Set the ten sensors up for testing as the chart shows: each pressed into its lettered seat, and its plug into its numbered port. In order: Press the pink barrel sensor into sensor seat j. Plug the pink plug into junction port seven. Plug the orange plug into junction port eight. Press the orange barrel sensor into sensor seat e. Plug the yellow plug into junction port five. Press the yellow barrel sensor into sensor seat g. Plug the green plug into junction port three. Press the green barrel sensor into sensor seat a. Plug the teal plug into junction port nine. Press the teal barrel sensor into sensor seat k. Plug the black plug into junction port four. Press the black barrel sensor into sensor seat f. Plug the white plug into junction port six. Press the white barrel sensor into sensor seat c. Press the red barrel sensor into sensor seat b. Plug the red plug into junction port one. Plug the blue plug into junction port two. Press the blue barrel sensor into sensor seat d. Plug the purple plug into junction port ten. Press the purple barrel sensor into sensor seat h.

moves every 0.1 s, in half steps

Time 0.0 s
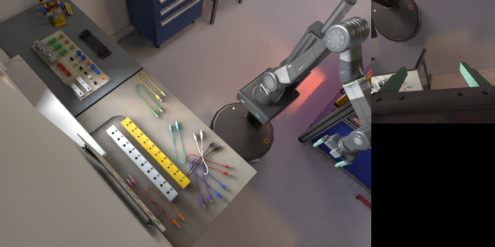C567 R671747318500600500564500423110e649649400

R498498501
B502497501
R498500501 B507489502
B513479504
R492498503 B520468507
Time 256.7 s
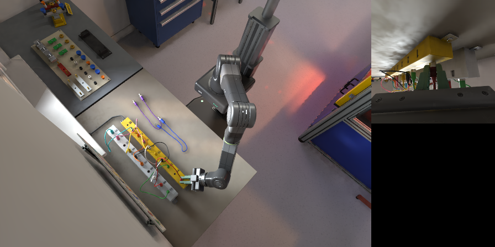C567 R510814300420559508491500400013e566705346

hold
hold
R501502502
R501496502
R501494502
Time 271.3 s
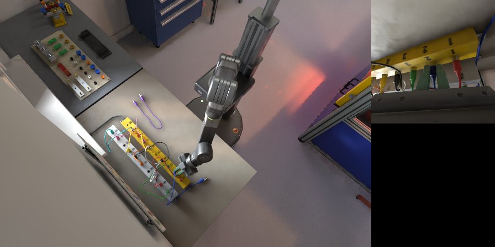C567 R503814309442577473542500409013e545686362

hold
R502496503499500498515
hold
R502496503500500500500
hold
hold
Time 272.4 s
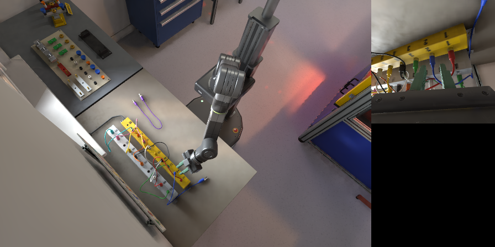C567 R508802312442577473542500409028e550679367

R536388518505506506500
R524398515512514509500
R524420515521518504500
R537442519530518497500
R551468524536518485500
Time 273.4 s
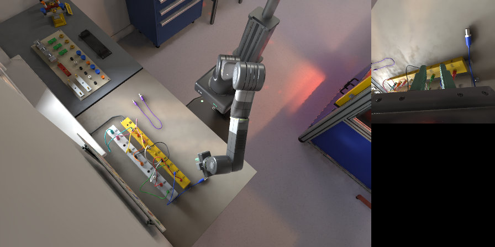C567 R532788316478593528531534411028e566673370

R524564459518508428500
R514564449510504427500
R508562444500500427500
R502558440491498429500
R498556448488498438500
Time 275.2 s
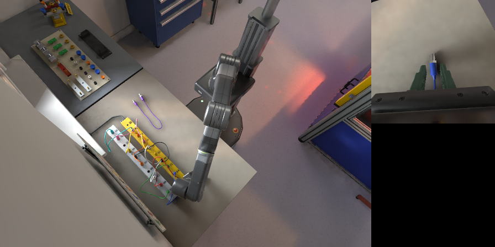C567 R539817301549582530552500414028e544709348

R511538512500498500500
R501524504
R498512501500500500472
hold
R500500503
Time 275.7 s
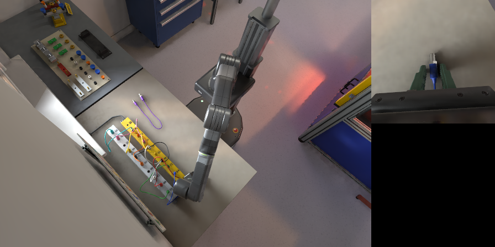C567 R540824302549582530552500415028e544713346

hold
hold
hold
R501496502
R500484503
R500468503
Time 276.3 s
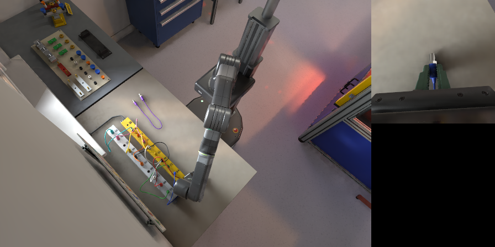C567 R540823302549582530552500415015e544712346

R500448503
R500438503
R500456503
hold
hold
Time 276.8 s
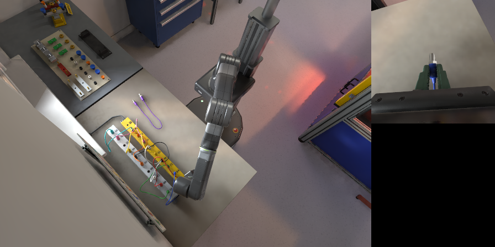C567 R540812302549582530552500415015e545705349

hold
R501478514504498515500
R502456529507498532500
R501430542506496551500
R496416551504496562500
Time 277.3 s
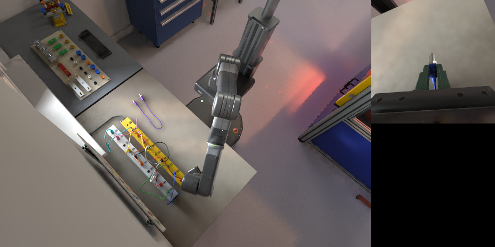C567 R540805307531589534552514416015e552694354

R482408549498496567500
R464408545494498568500
R440410540488502567500
R421416535482504566500
R401420528477506563500
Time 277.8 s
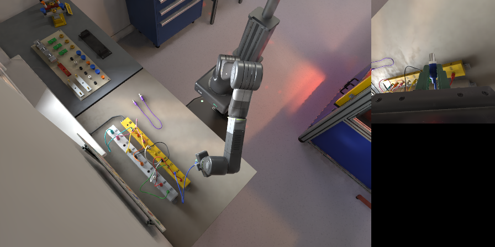C567 R528782318475593527536535413015e565671373

R387426523473506561500
R376432519471506557500
R374440516468506554500
R375454504468502550500
R383472491465496544500
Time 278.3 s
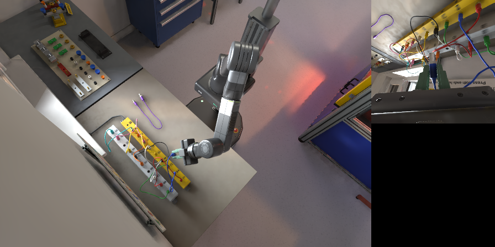C567 R497765322433574506516523404015e559664384

R391502475468492534500
R399534463472488526500
R413566458478488517500
R427590463482488509500
R444608472487488502500
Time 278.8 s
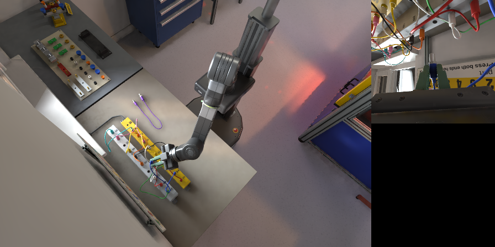C567 R472776312420558485521504402015e542674375

R461616485492490499500
R481596495494494499500
R496566501497496500500
R501532502
hold
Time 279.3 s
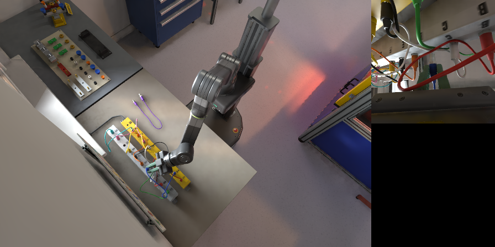C567 R467797310421557479526500403015e531687367

R500500503
hold
hold
R500504503
R499510506500502500500
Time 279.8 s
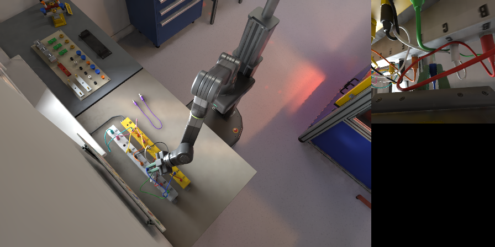C567 R467798310421558479526500403015e531687367

R499512506
R500512503
R501510502
R501510502
R500508503
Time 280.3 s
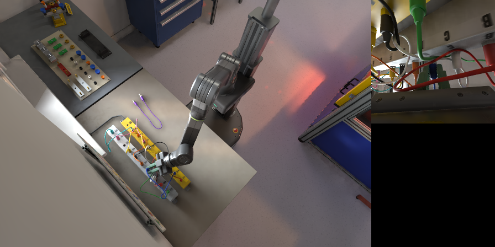C567 R467802310421558479525500403015e530689366

hold
hold
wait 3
R502498503
hold
hold
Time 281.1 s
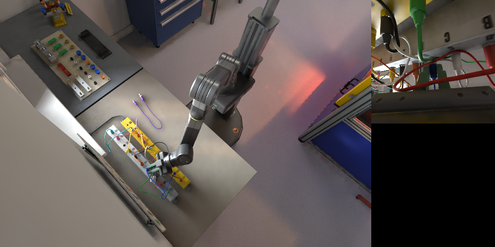C567 R467802310421557479525500403015e530690365

R501510504
R501520504
R501520504
R501510504
R501510504
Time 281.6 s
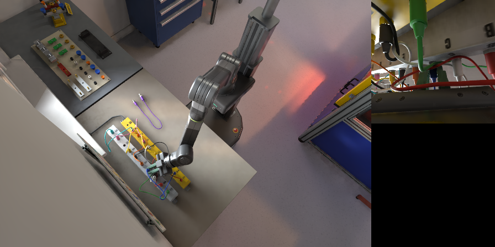C567 R467804310420557479526500403015e529692364

R501508504
R501502504
R501496504
hold
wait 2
R501498504500500497514
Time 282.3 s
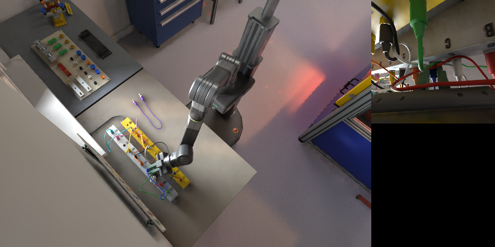C567 R467804310421557479526500403015e529691364

R501500504500500497512
hold
R501498502
R504494502
R516478505
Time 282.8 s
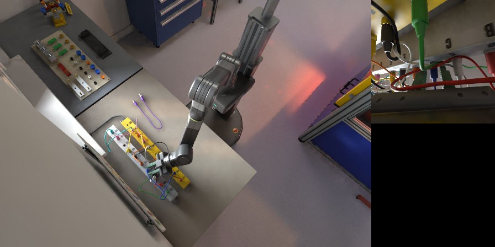C567 R467804310421558479526500403027e529691365

R534458509
R551436514
R558426516
R551432517
R538448514
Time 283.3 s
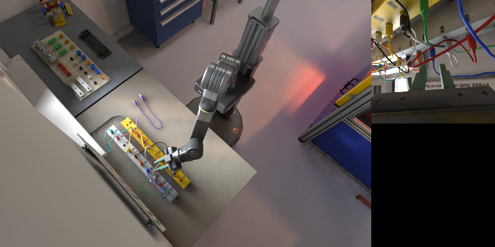C567 R479789314421558479526499403027e540678371

R520472507
hold
R501498502
hold
hold
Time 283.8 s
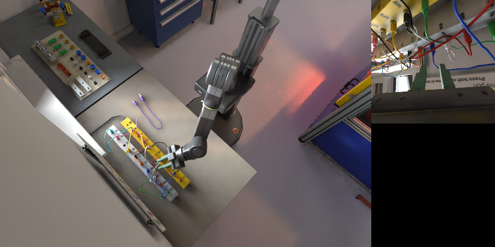C567 R482786314421558479526500403027e543675373

hold
R506488521515492504500
R511478542530484507500
R517468562543476507500
R520466575553472510500
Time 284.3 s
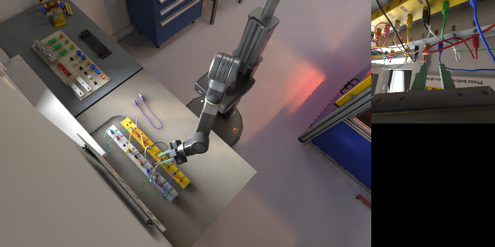C567 R484782321421559482535519409027e546671378

R514470588559470508500
R503478593560472507500
R485488602562476503500
R472496612564480502500
R461504620566484498500
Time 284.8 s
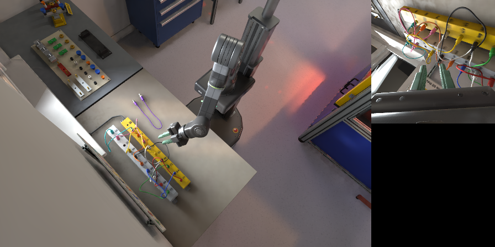C567 R483777347421562496553564444027e547662390

R454510625564488494500
R451516628560492490500
R450520629558494486500
R454522628557496482500
R457524628556494478500
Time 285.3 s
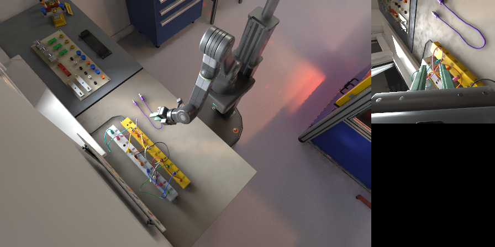C567 R470781380427564524564576489027e536662396

R460528623557492472500
R462532615557490469500
R463534596555486466500
R461536577551482464500
R456542551547478462500
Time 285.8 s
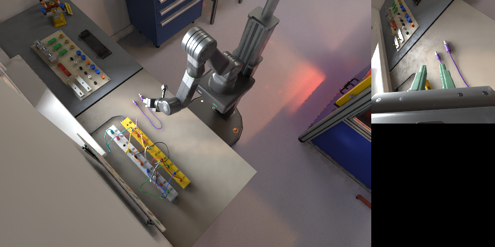C567 R460790407442565549581549531027e521668399

R451548528544476462500
R448558514541472459500
R449566509537472459500
R462570506527478469500
R480568503515486484500
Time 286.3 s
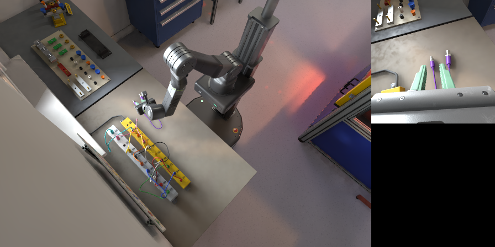C567 R447806412452565560580504560027e504684393

R494542502508494494500
R500514500502498499500
hold
hold
R501498502
hold
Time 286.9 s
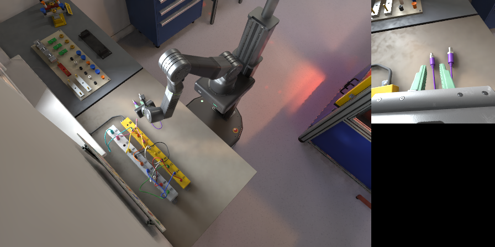C567 R446812412452564560578500562027e500689392

R503498500
hold
hold
hold
R473524531
R450548556500498500500
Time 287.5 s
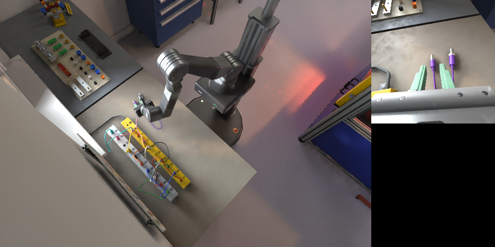C567 R442815416452564560578500562027e498690393

R459552549
R486538518
R501524502
R503512500500500500474
R503504500
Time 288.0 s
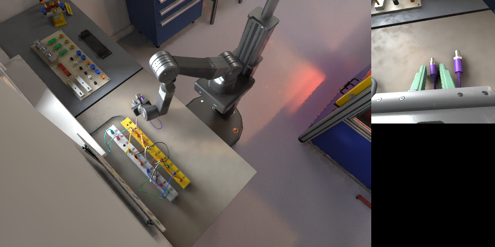C567 R438823420452564560578500563027e489699397

hold
hold
hold
hold
R501496502
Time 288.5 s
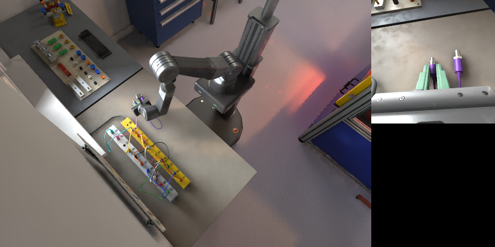C567 R438823420452564560578500563013e489699397

R501484502
R503468500
R502450499
R502440499
R503458500
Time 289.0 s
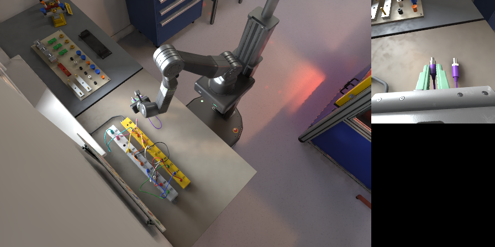C567 R438813420452565560578500563013e494691399

hold
R501498502
hold
R501494502498502501500
R499474508494512499500
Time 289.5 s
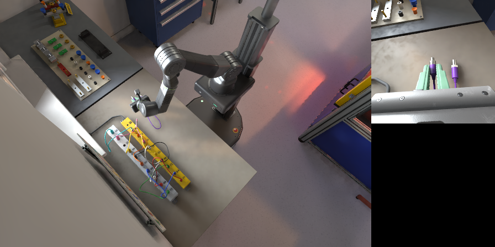C567 R438812420452564560578500562013e495689399

R496448518487522500500
R499426521478532497500
R504416515469538496500
R512418499461536492500
R517426482454532489500
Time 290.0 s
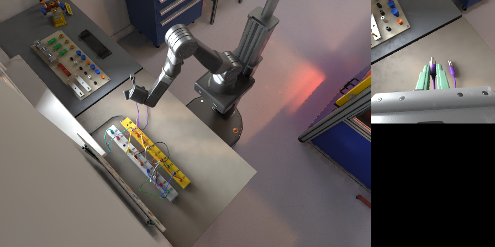C567 R439792423473582551593509535013e506674408

R517436462450526490500
R514444446446522491500
R510450430442516489500
R506458415439510489500
R501474409439506489500
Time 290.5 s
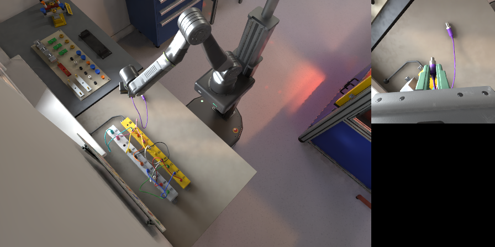C567 R441779405487599506598512514013e518663417

R497490410439506489500
R491512416438508487500
R486532425439508486500
R477552437440512488500
R468568449443516488500
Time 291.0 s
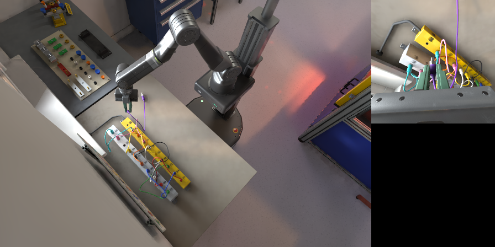C567 R438785386495591459600506502013e509668420

R467588463451516492500
R469602476461514495500
R484590489478510497500
R497564500
R506532501
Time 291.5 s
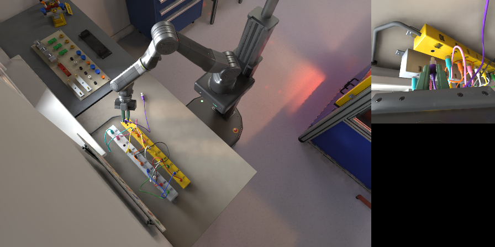C567 R431807380494576436600500491013e490685422

R504512502
hold
hold
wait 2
R504500499
hold
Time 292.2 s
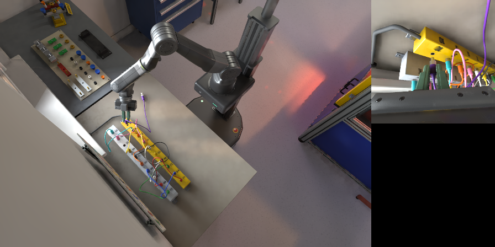C567 R431808381494577436600500491013e489686422

hold
hold
R503504498
R503510498
R502514499
R503512500
